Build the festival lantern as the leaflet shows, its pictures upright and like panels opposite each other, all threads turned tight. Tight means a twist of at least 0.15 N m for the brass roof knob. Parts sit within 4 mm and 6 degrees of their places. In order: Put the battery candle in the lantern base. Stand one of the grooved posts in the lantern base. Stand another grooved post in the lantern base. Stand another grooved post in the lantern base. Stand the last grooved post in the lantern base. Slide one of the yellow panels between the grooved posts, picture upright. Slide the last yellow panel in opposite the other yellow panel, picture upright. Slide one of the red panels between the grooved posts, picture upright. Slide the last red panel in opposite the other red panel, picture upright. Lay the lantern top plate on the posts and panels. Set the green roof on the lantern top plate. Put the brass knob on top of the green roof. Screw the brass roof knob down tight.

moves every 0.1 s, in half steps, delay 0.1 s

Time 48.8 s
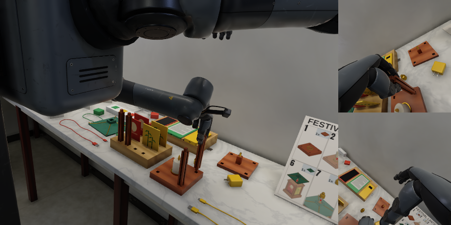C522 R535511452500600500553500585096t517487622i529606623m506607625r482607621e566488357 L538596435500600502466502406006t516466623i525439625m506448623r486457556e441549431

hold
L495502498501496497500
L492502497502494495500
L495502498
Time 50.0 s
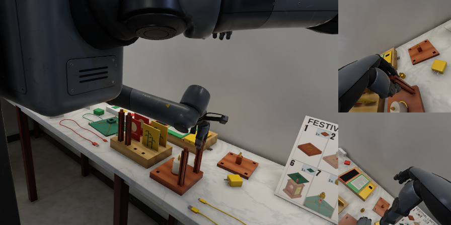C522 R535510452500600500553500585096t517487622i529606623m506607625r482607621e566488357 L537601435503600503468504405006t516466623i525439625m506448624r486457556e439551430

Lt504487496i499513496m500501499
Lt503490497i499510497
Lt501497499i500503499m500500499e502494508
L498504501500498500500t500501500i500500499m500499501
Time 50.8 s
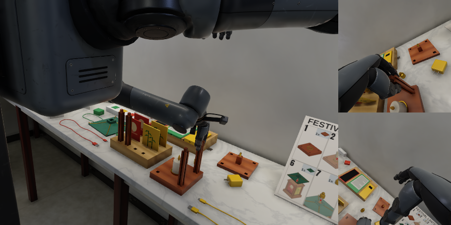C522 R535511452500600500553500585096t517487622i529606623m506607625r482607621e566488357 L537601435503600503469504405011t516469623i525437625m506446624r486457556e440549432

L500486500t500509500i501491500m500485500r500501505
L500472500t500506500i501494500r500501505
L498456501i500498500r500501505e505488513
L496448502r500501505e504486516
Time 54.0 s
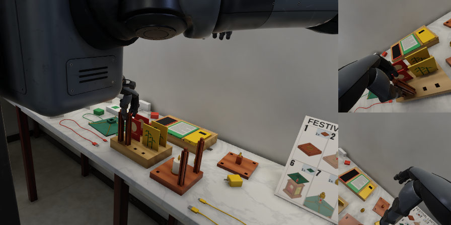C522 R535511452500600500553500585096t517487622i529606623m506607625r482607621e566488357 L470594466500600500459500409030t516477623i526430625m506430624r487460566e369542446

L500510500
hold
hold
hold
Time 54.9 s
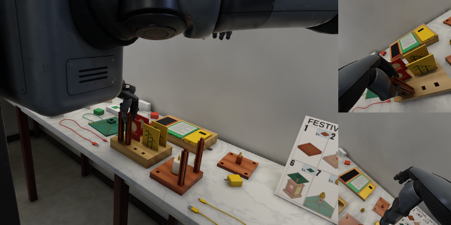C522 R535511452500600500553500585096t517487622i529606623m506607625r482607621e566488357 L470596466500600500460500409018t517472623i525437625m506436625r487460566e369543446

Lt500497500i499507499m500505500
Lt500501500i500502499m500505500
Lm500505500
Lm500505500
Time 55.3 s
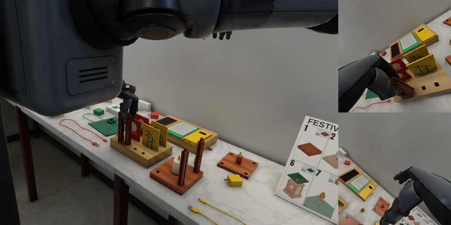C522 R535511452500600500553500585096t517487622i529606623m506607625r482607621e566488357 L470596466500600500460500409014t517472624i525441625m506443625r487460566e369543446

Lm500505500
Lt500498500m500501500
Lt500493499i500502500m500501499r500500499
Lt501491498i500503499m500501498r500500497
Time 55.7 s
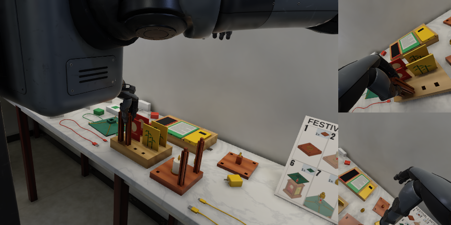C522 R535511452500600500553500585096t517487622i529606623m506607625r482607621e566488357 L470596466500600500460500409012t517471624i525440625m506446625r487460566e369543446

Lt501491498i500505499m500503498
L499492498t501491498i499506498r500500497
L499480498i499507498r500500497
L504468498t501490497i499509497m500503499
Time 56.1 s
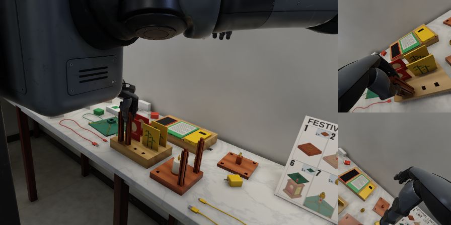C522 R535511452500600500553500585096t517487622i529606623m506607625r482607621e566488357 L470594466500600500460500409008t516469623i525440625m506448623r487460562e369542446

L508456494t501489497r500500497
L518454482i499510497e523498513
L533456469503498501500t502489497r500499497e541510514
L550464453e564526510
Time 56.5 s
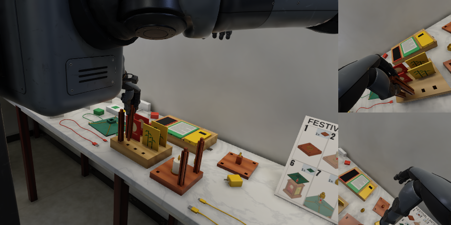C522 R535510452500600500553500585096t517487622i529606623m506607625r482607621e566488357 L474584463500600500460501408007t516468623i525441625m506449623r487460559e374543449

L563474440501496502500e583534504
L569486433t503487496i499511496r500499499e591534498
L567498429502498499500t503486496m500502499e588532488
L562514429502498499500i499512496r500499499e582532480
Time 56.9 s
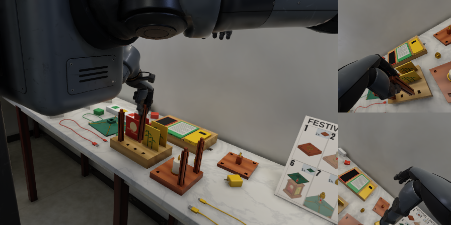C522 R535511452500600500553500585096t517487622i529606623m506607625r482607621e566488357 L489581448500600501462501407007t516468623i525441625m506449623r487458557e393550448

L557530427500496500500r500499499e576530474
L551544433500496500500m500502500e565526468
L544552441502498499500e551522469
L533550456e535516473
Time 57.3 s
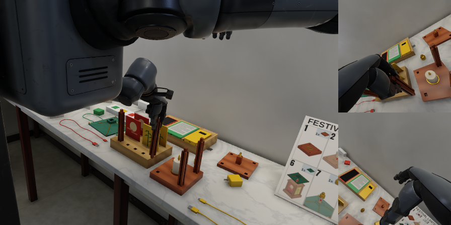C522 R535511452500600500553500585096t517487622i529606623m506607625r482607621e566488357 L500590434499600502465502406006t516468623i525441625m506449623r486457556e408556442

L519538472e522510482
L509520486499498498500
L503508496
hold
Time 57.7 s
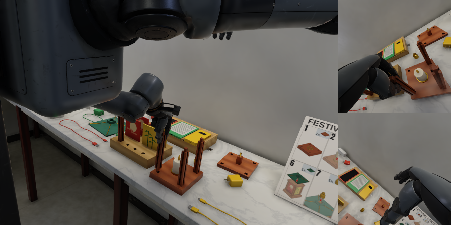C522 R535511452500600500553500585096t517487622i529606623m506607625r482607621e566488357 L503596430500600502466502406006t516468623i525441625m506450623r486457556e411557439

hold
hold
L496498502503500496500
L495500503505498493500
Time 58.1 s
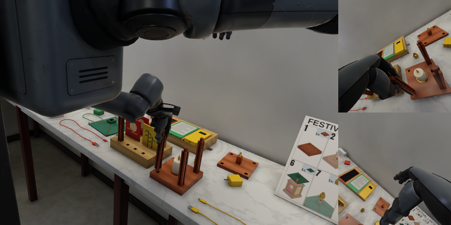C522 R535511452500600500553500585096t517487622i529606623m506607625r482607621e566488357 L503596431501600503466503406006t516468623i525441625m506450623r486457556e410557439

L496504502
L498508501t503486496i499513495m500501500
L500512500
L500516500
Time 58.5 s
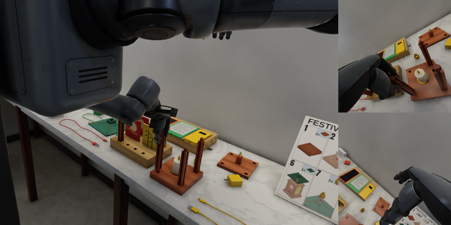C522 R535510452500600500553500585096t517487622i529606623m506607625r482607621e566488357 L503597431503600504467505406006t516468623i525441625m506449624r486457556e409558439

L500520500
L499520498
L499514498
hold
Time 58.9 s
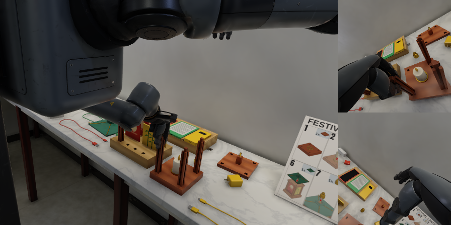C522 R535510452500600500553500585096t517487622i529606623m506607625r482607621e566488357 L503601431503600505467505406006t516468623i525441625m506450624r486457556e408558438

hold
hold
Lt503490497i499509497m500499500
L500504500t501496499i500503499m500499500
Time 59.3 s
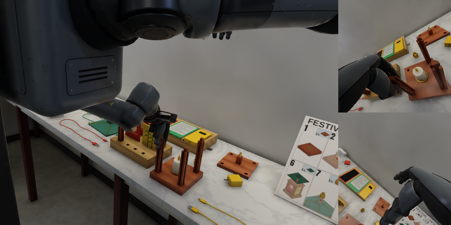C522 R535511452500600500553500585096t517487622i529606623m506607625r482607621e566488357 L503601431504600505467505406006t516468623i525441625m506450624r486457556e408558438

L500504500501498502500t500501500i500499500
Lt500501500i500499500m500499500
L500504500500498500500t500502500i500499500m500498500
L500500500t500502500i500498500m500497500
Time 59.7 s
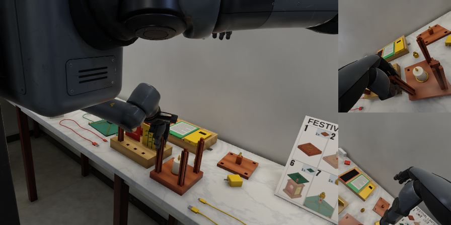C522 R535511452500600500553500585096t517487622i529606623m506607625r482607621e566488357 L503601431503600505468506406010t516470623i525439625m506448624r486457556e409558438

L500488500t500506500i501494499m500492500r500501502
L500472500t501510500i501491499m500483500r500501505
L499456498t501507500m500485501r500503506e507492510
L498448501t501502500i500496500r500502506e508490511
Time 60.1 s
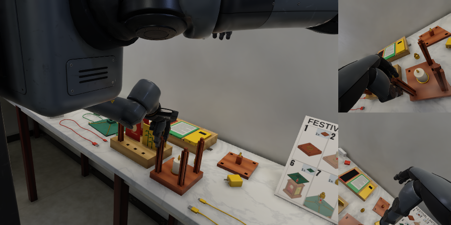C522 R535510452500600500553500585096t517487622i529606623m506607625r482607621e566488357 L503596431503600505468506405030t517478623i526431624m506433624r487459561e409558439

L494454510t500498500r500501505e499492512
L483466520r500500504e485492515
L467476540498502501500e462488522
L452480559e439482530
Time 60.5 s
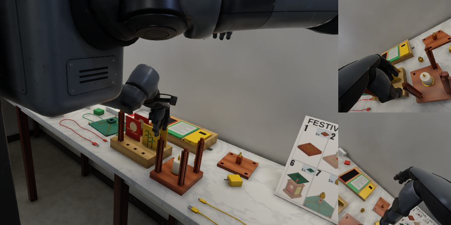C522 R536511452500600500553500585096t517487622i529606623m506607625r482607621e566488357 L499588435503600504467505406030t517477623i526429624m506430624r487460566e406556442

L441484573496502502500e425476530
L435488579e417470527
L433490580499504503500e413464523
L433490580499504503500e413458519
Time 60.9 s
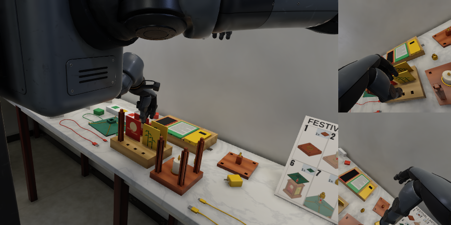C522 R535511452500600500553500585096t517487622i529606623m506607625r482607621e566488357 L485584452502600503465503406030t517476623i526429624m506430624r487460566e388549448

L429492576496502502500e412454512
L426494570496502502500e411450506
L429496562e420450499
L436496554499502503500
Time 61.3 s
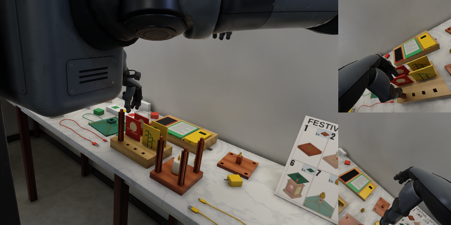C522 R535511452500600500553500585096t517487622i529606623m506607625r482607621e566488357 L469583467501600501463501407030t517476623i526429624m506430624r487460566e369538450

L454498537
L474498523
L488500511500500500500
hold
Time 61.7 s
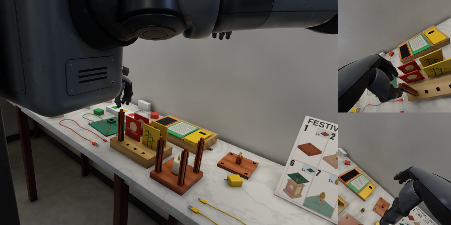C522 R535511452500600500553500585096t517487622i529606623m506607625r482607621e566488357 L462583473500600500462500407030t517476623i526429624m506430624r487460566e361533449

L500500500
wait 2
L500506500500504500500
L497516499500506500500
L497528499500506500500
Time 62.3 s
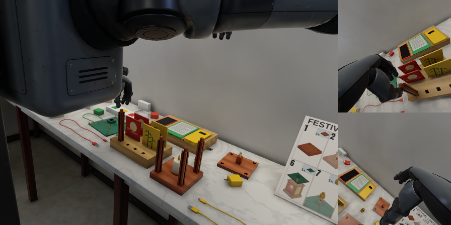C522 R535511452500600500553500585096t517487622i529606623m506607625r482607621e566488357 L462584473500600500461500408030t517476623i526429624m506430624r487460566e361533448

L500536500
L499542498
L499540498
L500532500
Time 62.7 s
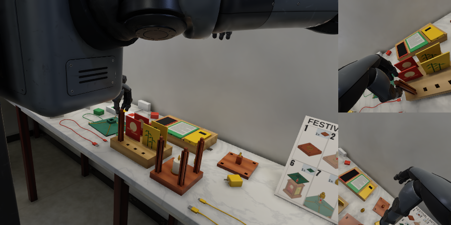C522 R535511452500600500553500585096t517487622i529606623m506607625r482607621e566488357 L462592473500600500459500409030t517476623i526429624m506430624r487460566e361536446

L500520500
L499510498
hold
L500500500
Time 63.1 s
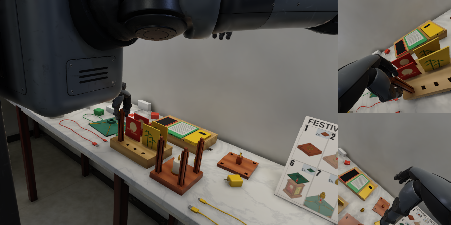C522 R535511452500600500553500585096t517487622i529606623m506607625r482607621e566488357 L462596473500600500459500409030t517476623i526429624m506430624r487460566e361537445

hold
Lt500498500i500502500m500503500
Lt500496500i500504500m500505500
Lm500505500
Lt500497500i500504500m500505500
Lt500497500i500504500m500505500
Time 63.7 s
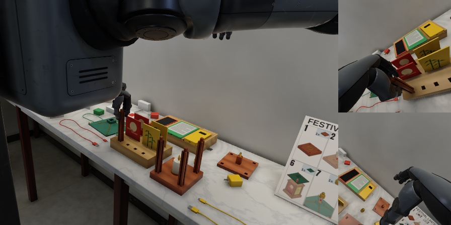C522 R535511452500600500553500585096t517487622i529606623m506607625r482607621e566488357 L462596473500600500459500409022t517473623i525433624m506435625r487460566e361537445

Li500504500m500505500
Lt500497500i500504500m500505500
Lt500497500i500504500m500505500
Lt500497500i500504500m500505500
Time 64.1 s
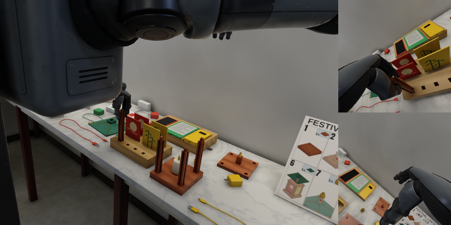C522 R535511452500600500553500585096t517487622i529606624m506607625r482607621e566488357 L462596473500600500459500409014t517470623i525438625m506441625r487460566e361537445

Lt500501500i500499500m500505500
Li500499500m500506500
Lt501494499i500504499m500502499
Lt501488497i499507498m500503497r500500497
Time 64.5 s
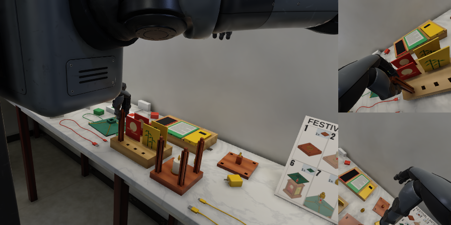C522 R535511452500600500553500585096t517487622i529606623m506607625r482607621e566488357 L462596473500600500459500409011t517470623i525438625m506448625r487460566e361537445

Lt501490498m500501498
L500498500t501494499i500505499r500500497
L500486500t501494498i499506498r500500497e499488507
L500472500t501492498i499507498m500501500r500500497
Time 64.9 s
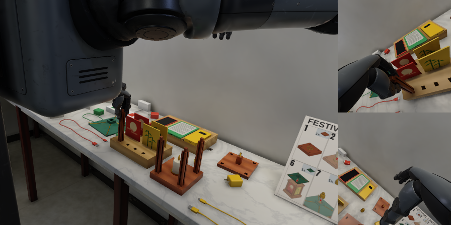C522 R535511452500600500553500585096t517487622i529606623m506607625r482607621e566488357 L462595473500600500459500409007t516467623i525439625m506449623r487460563e361536446

L505460497t501491497i499508497r500500497
L513452491i499508498r500500497
L532452479t502490498m500502499
L551460469500498500500r500499498
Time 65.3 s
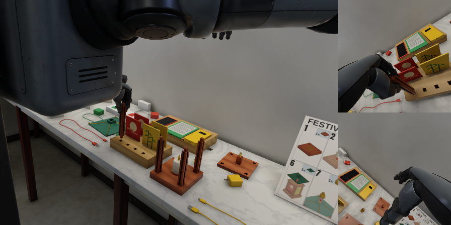C522 R535511452500600500553500585096t517487622i529606623m506607625r482607621e566488357 L464586472500600500459500409006t516467623i525439625m506449623r487460559e364535448

L570472457503496501500e577538518
L583482448e597542517
L590488444501498502500t502490497i499509497r500499499e607542510
L592492443500498500500t502489497i499510497m500502499e611538501
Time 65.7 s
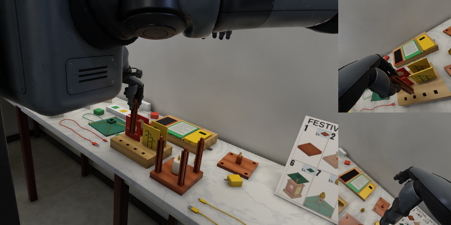C522 R535511452500600500553500585096t517487622i529606623m506607625r482607621e566488357 L480581462500600501461501408006t516466623i525439625m506449623r487459558e384544452

L595500448502498499500t503487495i499511496m500503498r500499499e611528496
L594510455502498499500t503486495r500499499e607520489
L594524469500498500500i499512496e600512484
L592536481500496500500m500502499e589506481
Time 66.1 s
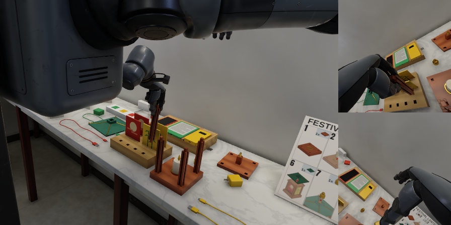C522 R535510452500600500553500585096t517487622i529606623m506607625r482607621e566488357 L501582452499600502463501407005t517466623i525438625m506450622r486458556e407549450

L581546491e573504480
L567552499501498497500e555504480
L539546502
L515534503
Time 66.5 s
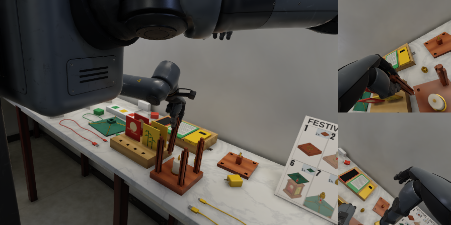C522 R536511452500600500553500585096t517487622i529606623m506607625r482607621e566488357 L518592450499600502465502406005t517466623i525438625m506450622r486457556e421550445

L502518504
Lt502490497i499511496m500500501
Lt502492498i499510497m500499501
hold
